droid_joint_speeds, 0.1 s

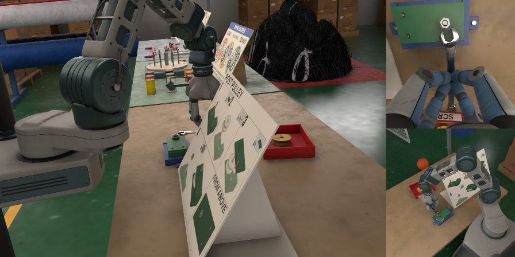R joints 40 -76 27 109 0 44 5, 491 117 71, 0 0 -100, 85 52 0, 5, tips 0 -11 157, 14 0 158, 0 13 159, -12 0 158. Torso joints 581. Base. Camera 175 -928 471, 24 91 -35, 96 -28 -8

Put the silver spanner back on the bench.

[0.00, 0.06, 0.00, -0.06, 0.00, -0.03, 0.12, 1.00, 0.000, 0.000, 0.000, 0.000, 0.000, 0.000, 0.000, 0.000, 0.000, 0.000, 0.000, 0.000, 0.000, 0.000, 0.000, 0.00]
